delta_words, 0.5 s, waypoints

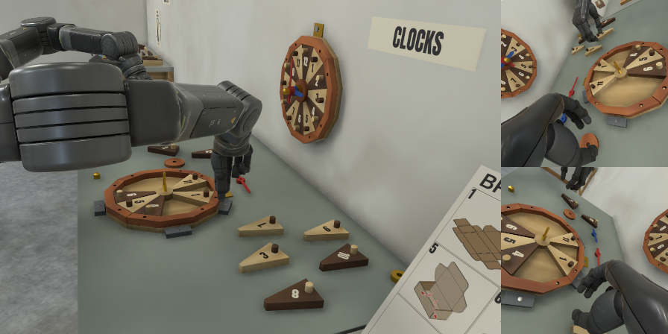R -38 363 729, -1 100 -1, -2 1 100, 25, tips 15 27 124, 23 67 125, 6 67 125, -10 40 66, -21 39 59. L -246 334 1023, 0 100 0, -88 0 47, 32, tips 15 -23 125, 24 -70 125, 6 -71 125, -10 -40 66, -21 -39 59. Base. Camera 455, 2 39 92, 100 -5 0

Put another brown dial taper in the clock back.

R right 107 down 26 near 91 cw 15 tipright 1 open 5t500497500i500503500m500503500r500500500l500500500 L right 121 down 40 away 88 ccw 34 close 2t500499500i500501500m500502500r499500500l500500500 B500500500
